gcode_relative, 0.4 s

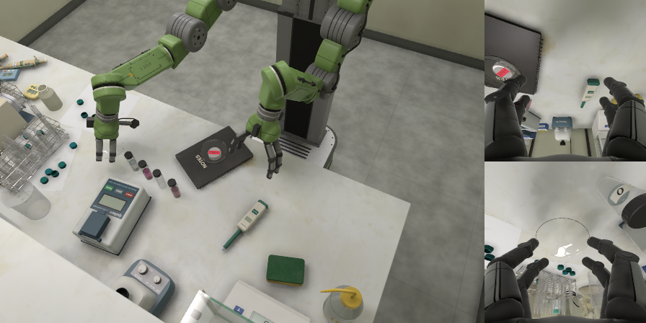R 752 -346 63, 27 -29 -92, 73 68 0, 75, tips 18 -49 147, 18 42 147, -18 36 147, -18 -37 147. L 596 103 97, 40 -8 -91, 18 98 0, 120, tips 18 68 147, 18 -68 147, -18 -68 147, -18 68 147. Camera 1068 369 932, -45 -30 -84, -48 88 -5

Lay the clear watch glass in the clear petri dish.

T1 G91 G1 X0.4 Y-0.2 Z11.9 A0.0 B0.0 C0.0 S59.9
T1 M100 (thumb) 0.0 -2.7 -0.3
T1 M100 (index) 0.0 1.3 -0.9
T1 M100 (middle) 0.0 1.8 -0.1
T1 M100 (ring) 0.0 -1.8 -0.1
T2 G91 G1 X-1.6 Y45.5 Z-0.4 A0.1 B-0.2 C4.6 S120.5
